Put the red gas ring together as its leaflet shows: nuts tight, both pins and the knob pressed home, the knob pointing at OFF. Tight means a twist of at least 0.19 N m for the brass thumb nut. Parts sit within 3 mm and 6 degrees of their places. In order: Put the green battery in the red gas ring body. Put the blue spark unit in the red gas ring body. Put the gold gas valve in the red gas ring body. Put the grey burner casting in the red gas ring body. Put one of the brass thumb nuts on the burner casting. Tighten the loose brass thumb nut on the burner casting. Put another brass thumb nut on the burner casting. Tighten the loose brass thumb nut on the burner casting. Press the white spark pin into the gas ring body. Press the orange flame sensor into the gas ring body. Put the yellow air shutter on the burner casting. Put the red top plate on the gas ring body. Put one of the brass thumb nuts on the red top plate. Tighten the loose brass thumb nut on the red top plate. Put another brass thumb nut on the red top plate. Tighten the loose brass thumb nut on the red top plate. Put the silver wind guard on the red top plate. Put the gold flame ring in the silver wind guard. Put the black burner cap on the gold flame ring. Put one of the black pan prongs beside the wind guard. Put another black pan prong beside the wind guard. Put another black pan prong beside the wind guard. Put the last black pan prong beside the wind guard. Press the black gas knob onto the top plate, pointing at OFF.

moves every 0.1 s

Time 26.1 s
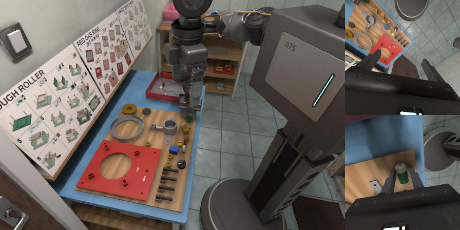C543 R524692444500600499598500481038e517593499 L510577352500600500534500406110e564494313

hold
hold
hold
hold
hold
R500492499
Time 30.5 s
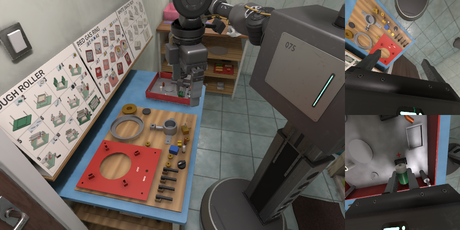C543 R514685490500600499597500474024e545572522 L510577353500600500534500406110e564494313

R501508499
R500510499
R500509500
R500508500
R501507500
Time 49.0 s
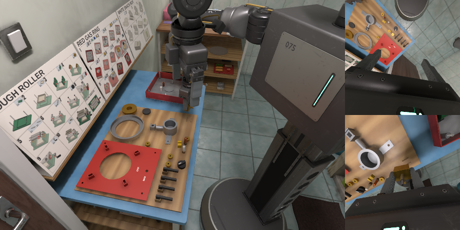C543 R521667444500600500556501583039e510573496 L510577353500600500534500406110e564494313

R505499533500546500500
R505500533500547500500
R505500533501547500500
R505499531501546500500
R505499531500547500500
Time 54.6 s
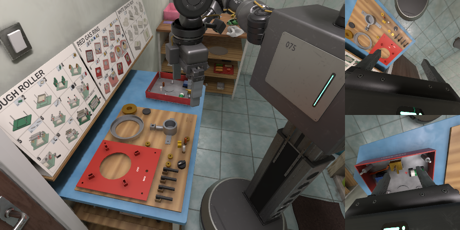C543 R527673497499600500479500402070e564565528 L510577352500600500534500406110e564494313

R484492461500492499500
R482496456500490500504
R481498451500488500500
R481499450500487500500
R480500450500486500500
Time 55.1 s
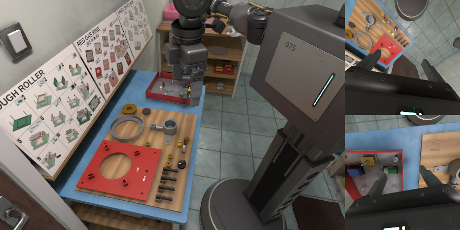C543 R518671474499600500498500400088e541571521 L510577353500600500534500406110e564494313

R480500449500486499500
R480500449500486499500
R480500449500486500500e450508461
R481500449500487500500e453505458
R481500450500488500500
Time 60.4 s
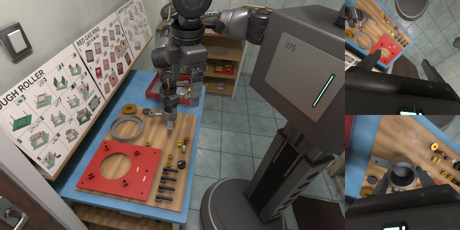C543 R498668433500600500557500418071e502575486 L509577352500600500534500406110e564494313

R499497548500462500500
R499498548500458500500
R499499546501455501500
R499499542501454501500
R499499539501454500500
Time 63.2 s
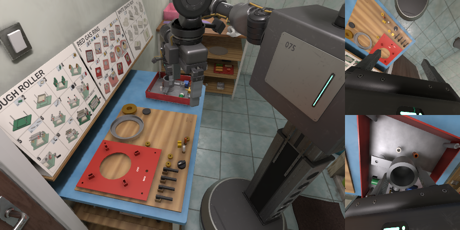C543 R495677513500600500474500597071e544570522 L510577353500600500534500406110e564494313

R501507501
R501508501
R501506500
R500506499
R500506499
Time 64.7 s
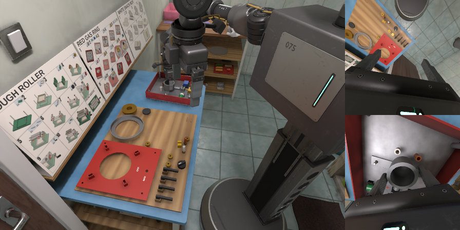C543 R495685513501600500474500597085e539573520 L510577352500600500534500406110e564494313

hold
hold
hold
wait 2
R500491500
R500481499
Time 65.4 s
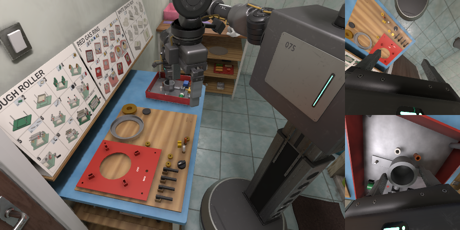C543 R495682513501600500474500597084e540572520 L509577353500600500534500406110e564494313

R501475497
R502474494500498500492
R504477487500496500500
R505480479499494500479
R506484470500491500500
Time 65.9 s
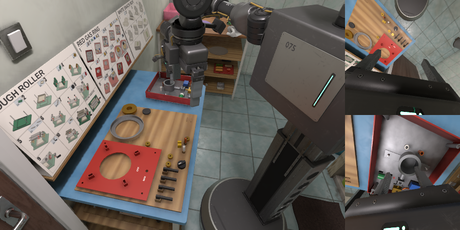C543 R497670507500600500468500595063e546569523 L510577353500600500534500406110e564494313

R508489463500489500483
R510494455500486500500
R511497450500483499487
R512499447500480499500
R512500445500479500500
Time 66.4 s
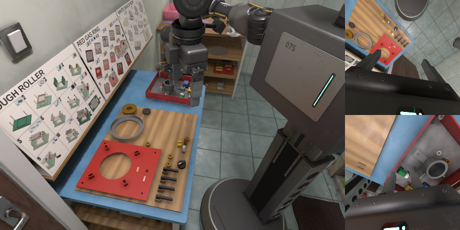C543 R503668481500600500440500580036e541570520 L510577352500600500534500406110e564494313

R512500444499478500500
R513500445499477500500e465506478
R513500445500476500500e461507474
R512499445500476500500e458509468
R513500444500476499500
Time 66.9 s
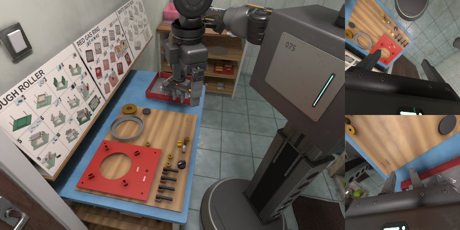C543 R510668452500600500412500548036e522574508 L510577353500600500534500406110e564494313

R512500444500476499500
R512500444500478500500e452502446
R513500445499480500500e454493438
R512501447500481500500e459497436
R511504452500484499500e469500437
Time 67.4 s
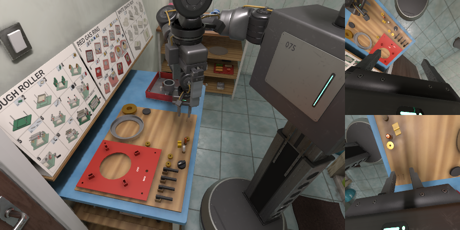C543 R516669423500600500401500511036e498576478 L510577352500600500534500406110e564494313

R510508457500487500500e474500443
R508511465500490500500e484506450
R506517474500493500500e491514467
R505521483499495500500
R502525492499497500500
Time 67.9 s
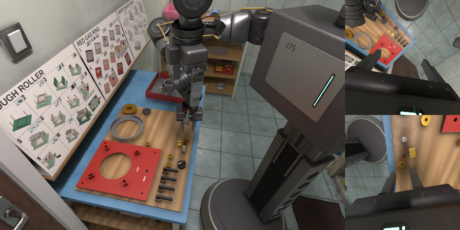C543 R520677408500600500400500496036e491581455 L510577352500600500534500406110e564494313

R501526497
R500521500
R500513500500500500500e504514504
R500506500
R500502500
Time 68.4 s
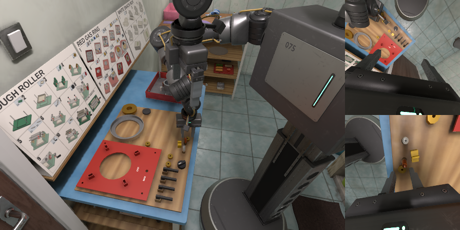C543 R520685408500600500400500496036e492589455 L510577352500600500534500406110e564495313

hold
hold
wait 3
R501505500
R501511500
R501515500
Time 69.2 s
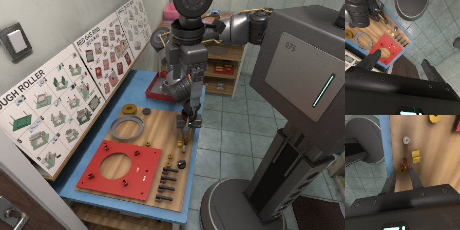C543 R520687408500600500400500496036e493591456 L510577352500600500534500406110e564495313

R500514500
R500511500
R500507499
R501504500
R500501500
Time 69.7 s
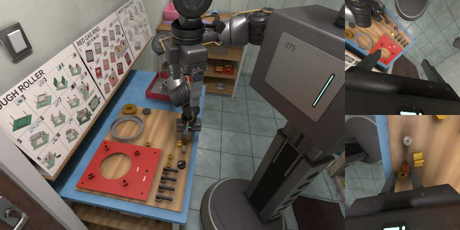C543 R520693408500600500400500495036e494595456 L510577352500600500534500406110e564495313

hold
R500500500500500500464
R500500500
hold
hold
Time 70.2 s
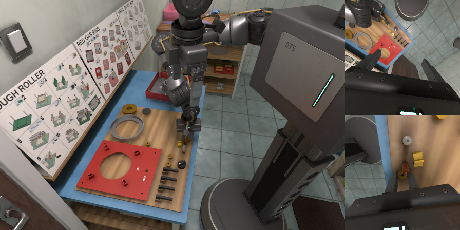C543 R520693408500600500400500496023e494595456 L510577352500600500534500406110e564495313

hold
hold
R500493500
R500485500
R500478501
R500475502
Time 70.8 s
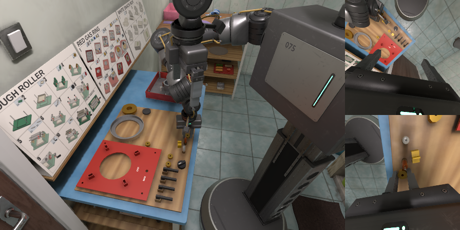C543 R520686408500600500400500495023e493591456 L510577352500600500534500406110e564495313

R498476507
R496478513500501500500
R493482522500502500500
R491486529500503500500
R488490536500503500500e514483542
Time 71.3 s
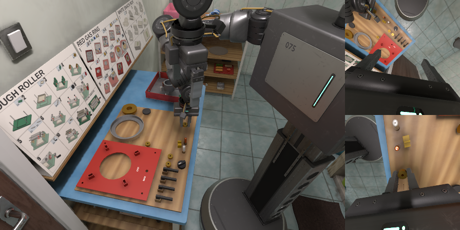C543 R516676419500600500400500499023e494582468 L510577352500600500534500406110e564495313

R487494541500504500500
R485497546500505500500
R484499550500505500500
R483500552500506500500
R483500552501506500500
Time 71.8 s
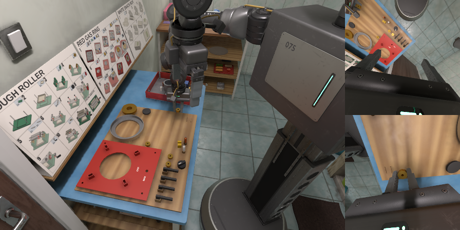C543 R508675444500600500400500508023e509576495 L510577353500600500534500406110e564494313

R483500551501506500500
R483499551500506500500
R483499551500506500500
R483500551500506501500
R483501551501506501500
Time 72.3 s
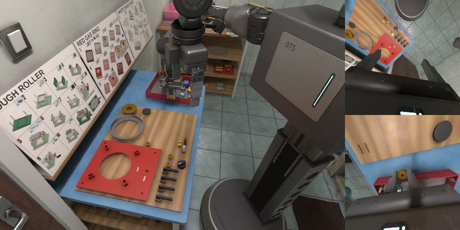C543 R498675472500600500402500519023e527573512 L510577352500600500534500406110e564494313

R483501550501506500500
R485503544500504500500
R487507539500503500500
R490511531501503501500
R492513523
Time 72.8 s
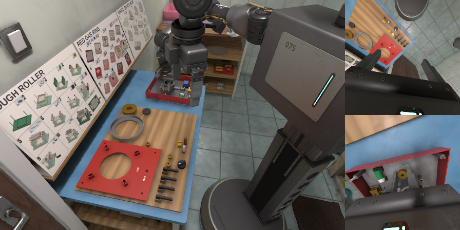C543 R491679493500600500403500526023e534572516 L510577353500600500534500406110e564494313

R496512513
R498510505500500500500
R500505501
hold
hold
hold
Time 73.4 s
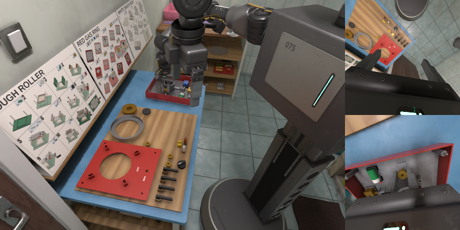C543 R490682495500600500403500526023e533573516 L510577352500600500534500406110e564494313

hold
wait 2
R500504499e496499498
R500507499e493500496
R500508500
R501507500
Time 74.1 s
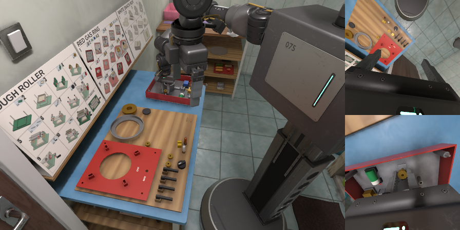C543 R490685495500600500403500526023e531573515 L510577352500600500534500406110e564494313

R501506500
R500504500
R500502500
hold
hold
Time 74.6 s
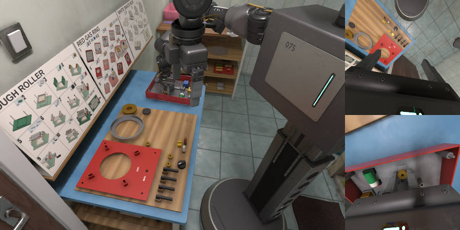C543 R490687495500600500403500526023e530574514 L510577352500600500534500406110e564494313

R500502500
R500505500
R500505500
R500503500
R500501499
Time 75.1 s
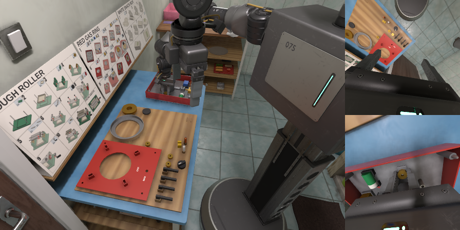C543 R490688495500600500403500526023e529575513 L510577352500600500534500406110e564494313

R500501499500504500500
R500501499500522500500
R500501499500542500500
R500501499500553500500
R500501499500555500500
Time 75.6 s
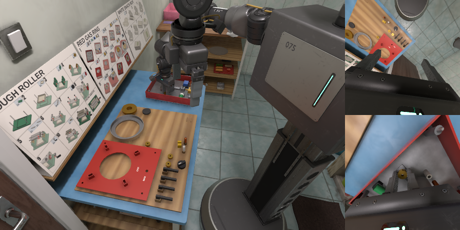C543 R490688495500600500436500577023e530576514 L510577353500600500534500406110e564494313

R500501499500554500500
R500501499500556500500
R500501499500556500500
R500501499500556500500e500500500
R500501499500555500500
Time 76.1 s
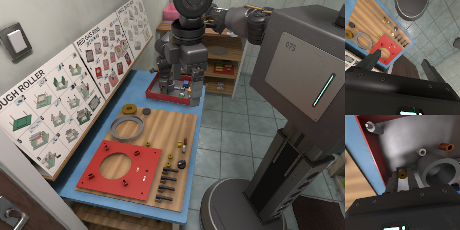C543 R490689495500600500530500595023e531576514 L510577352500600500534500406110e564494313

R500501499500555500500
R500501499500555500500
R500501499500555500500
R500501499500555500500
R500501499500555500500
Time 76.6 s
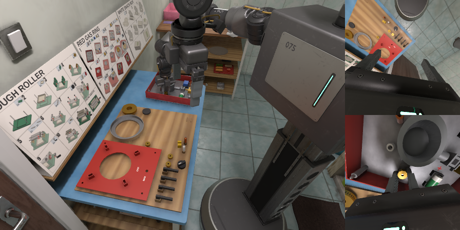C543 R490689495500600500597500526023e531577514 L510577353500600500534500406110e564494313

R500501499500555500500e498500499
R500501499500556500500
R500501499500555500500
R500501499500555500500
R500501499500555500500
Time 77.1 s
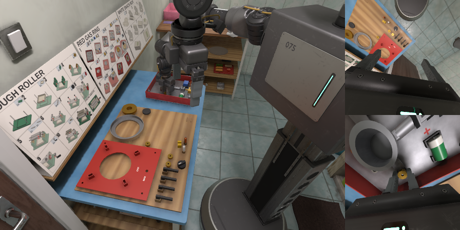C543 R490689495500600500573500432023e532578515 L510577353500600500534500406110e564494313

R500501499500555500500
R500501499500556500500
R499500499500555500500
R499500499500555500500e498499499
R499500499500554500500
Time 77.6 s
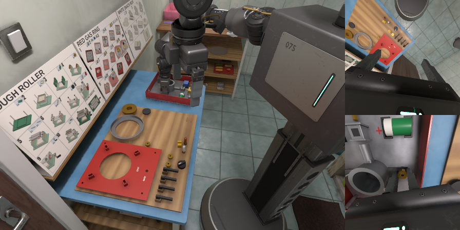C543 R490689495500600500482500402023e532578515 L510577353500600500534500406110e564494313

R499500499500556500500
R500500499500552500500
R500500499500533500500
hold
hold
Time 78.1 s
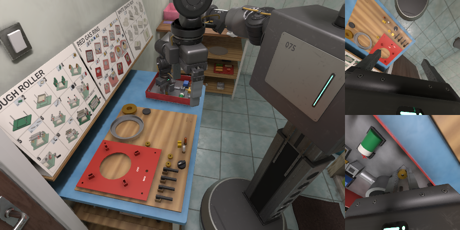C543 R490689495500600500430500429023e532579515 L510577353500600500534500406110e564494313

hold
R500500499500499500515
R500500499500496500509
R500500500500478500500
R500500500500459500500
R500500500500449500500
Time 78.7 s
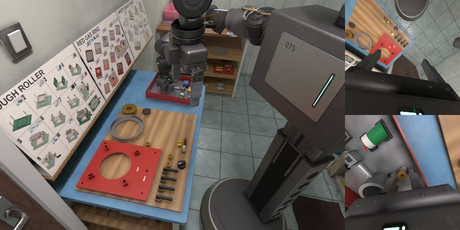C543 R490689495500600500455500411032e532579515 L510577352500600500534500406110e564494313

R500500500500447500500
R500500500500447500500
R500500500500446500500e498497499
R500500500500448500500
R500499500500447501500
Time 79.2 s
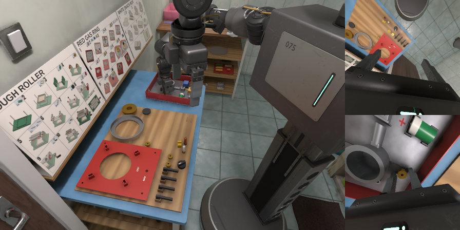C543 R490689495500600500549500413032e531578514 L510577352500600500534500406110e564494313

R501500500500446500500
R501499500500447500500
R500500500500446500500
R500500500500446500500
R500500499500447500500e497496499
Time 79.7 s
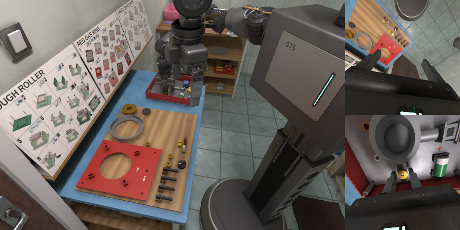C543 R490689495500600500600500493032e531578514 L510577353500600500534500406110e564494313

R500499499500448500500
R500499499500448500500
R501500501500447500500
R500500500500446500500
R500500500500447500500
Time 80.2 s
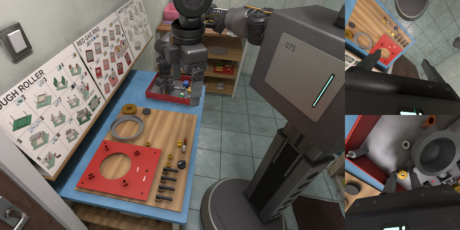C543 R490689495501600500562500579032e530577514 L510577352500600500534500406110e564495313

R500500500500447500500
R500500500500446501500
R500499499500447500500
R501499500500447500500e498497499
R500500500499447500500
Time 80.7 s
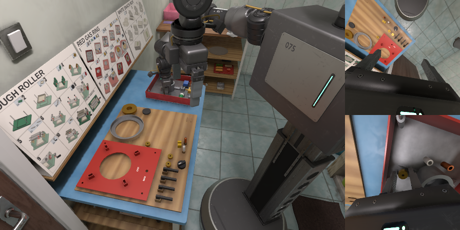C543 R490689495500600500469500595032e530576514 L510577352500600500534500406110e564494313

R500500500499447500500
R500500500500447500500
R500499499500447500500
R500500499500447500500
R500500500500450500467e498496499
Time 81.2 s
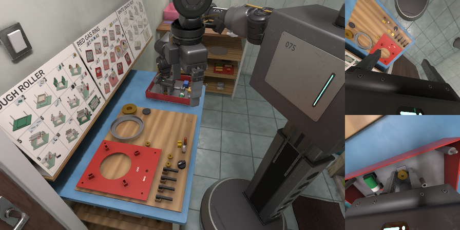C543 R490689495500600500404500528032e530576513 L510577353500600500534500406110e564494313

R500500500500469500500
R500499500500490500500
hold
hold
hold
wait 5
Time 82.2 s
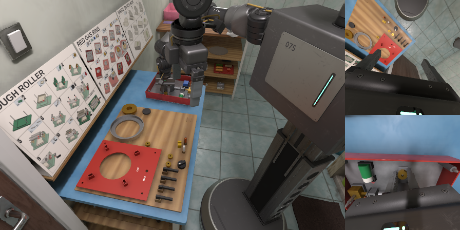C543 R490689495500600500400500500024e529575513 L510577352500600500534500406110e564494313

R500499501500522500500
R500499501500543500500
R500499501500552500500
R500499500500553500500
R500499500500554500500
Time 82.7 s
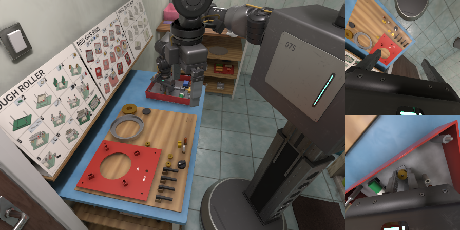C543 R490689495500600500423500564024e530576514 L510577352500600500534500406110e564494313

R500499500500553500500
R500499500500553500500
R500499500500553500500e499499500
R501499500500553500500
R501499500500553500500
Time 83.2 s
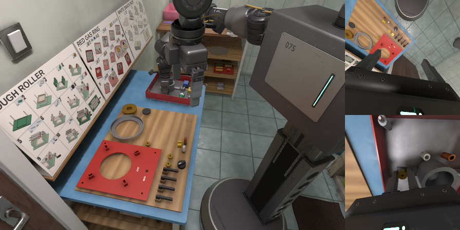C543 R490689495500600500511500599024e530576514 L510577352500600500534500406110e564495313

R501499500500553500500
R501499500500554500500
R500499500500553500500
R500499499500553500500
R500499499500553500500
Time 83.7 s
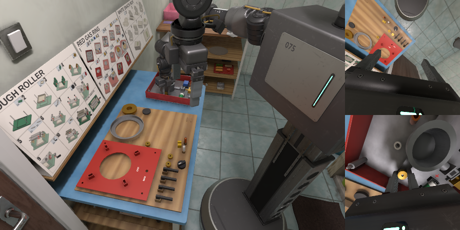C543 R490689495500600500589500546024e531577514 L510577353500600500534500406110e564495313

R500499499500553500500
R500499499500553500500e500498500
R500499499500553500500
R500499499500553500500
R500499499500553500500
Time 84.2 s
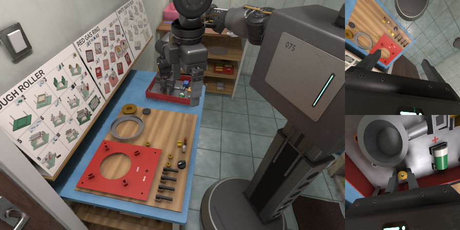C543 R490689495500600500588500452024e532578514 L510577353500600500534500406110e564494313

R500499499500553500500
R500499500500553500500
R499499500500553500500
R499499500500553500500
R499498500500552500500
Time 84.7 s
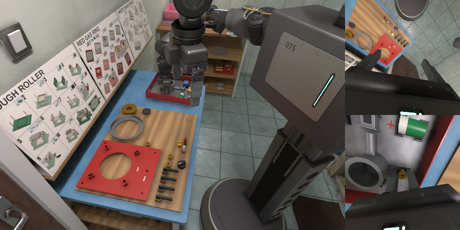C543 R491689495500600500509500400024e532579515 L510577352500600500534500406110e564494313

R499498500500553501500e499498500
R499498500500554501500
R499498500500550500500
R499498500500532500500
hold
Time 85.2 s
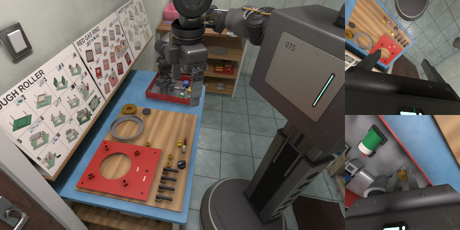C543 R491689495500600500431500427024e532579515 L510577352500600500534500406110e564494313

hold
hold
R499498500500500501515
R499498500500496501509
R499498500500478500500
R500499500500458500500
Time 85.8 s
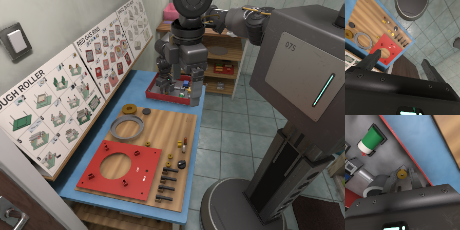C543 R490689495500600500440500420032e532579515 L510577353500600500534500406110e564494313

R501500500500449500500
R501500500500447500500
R500500500500447500500
R500500500500446501500
R500499500500447501500e499497500
